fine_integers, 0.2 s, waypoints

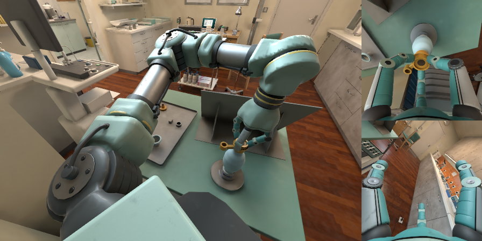R 293 -501 235, 90 43 -7, 42 -83 37, 142, tips 0 -82 147, 71 41 147, -71 41 147. L 392 145 216, -3 5 -100, 58 -81 -6, 30, tips 0 20 145, 21 -13 146, -21 -13 145. Base. Head 50 42. Camera 74 61 547, 48 57 -67, 77 -64 0
29306,-50139,23461,-20766,-9075,-21131,14210,0,-8182,14668,7070,4080,14674,-7071,4081,14674,39227,14550,21601,-29339,-9491,184,3048,0,1991,14486,2128,-1269,14553,-2123,-1326,14544,0,0,0,8716,7337

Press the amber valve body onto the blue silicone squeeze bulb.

29478,-50090,23443,-20780,-9074,-21111,14210,0,-8180,14669,7068,4079,14675,-7068,4079,14675,39384,14667,21098,-29333,-9460,272,1539,0,-200,13245,-981,589,12508,964,538,12514,-1,-4,-1,8701,7335
